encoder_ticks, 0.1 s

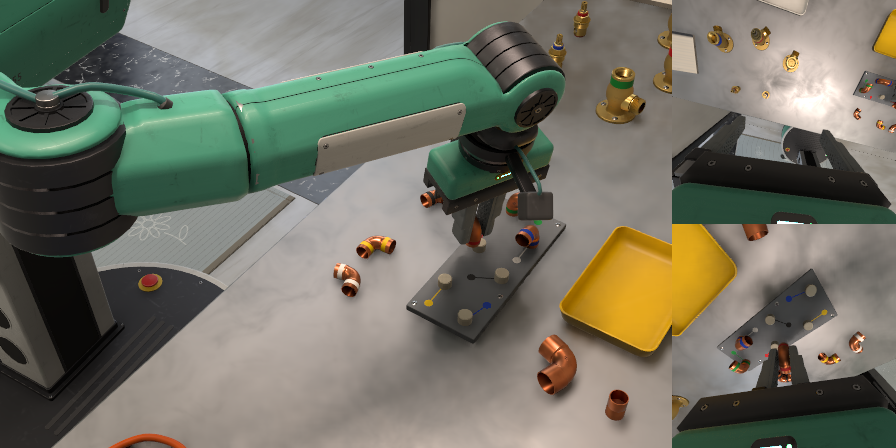R joints 90 8 -97 67 -77 83 90, 654 37 57, -15 10 -98, -55 -84 0, 16. L joints 117 56 -104 92 105 -97 36, 603 374 245, 0 0 -100, 0 -100 0, 110. Torso joints 591. Camera 904 -583 688, -41 60 -69, 85 52 -5
3077,2143,948,2807,1175,2998,3075,16,3374,2683,862,3097,3241,942,2453,110,591

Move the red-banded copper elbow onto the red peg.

3074,2156,950,2826,1183,2950,3308,0,3374,2683,862,3097,3242,942,2453,110,591
